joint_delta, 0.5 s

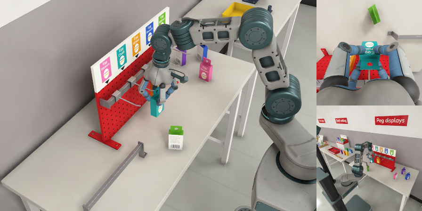R joints 40 -57 21 91 5 63 -30, 602 2 209, 9 -1 -100, 73 68 6, 40, tips 0 -29 157, 29 0 157, 0 30 157, -31 0 157. Torso joints 580. Base. Camera 95 866 1073, 37 -64 -67, -87 -50 0

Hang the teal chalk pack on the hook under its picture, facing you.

R494517523477499485486485t500507498i490500496m499488496r511500496
